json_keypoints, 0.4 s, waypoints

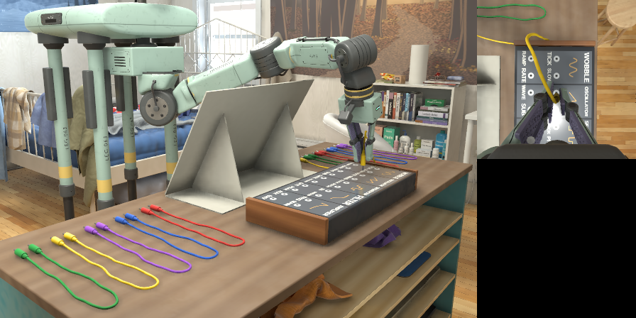R 847 102 107, 0 31 -95, 100 0 0, 11. Base. Camera 1338 -928 368, -64 73 -24, 76 65 0
{"arm": {"points": [847.5, 65.0, 221.3, 831.6, 102.1, 107.2, 862.2, 102.1, 107.1]}, "base": [0.0, 0.0, 0.000]}

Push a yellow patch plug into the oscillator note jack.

{"arm": {"points": [847.6, 65.0, 216.9, 834.0, 101.9, 102.8, 859.9, 102.0, 102.7]}, "base": [-0.1, 0.2, 0.000]}
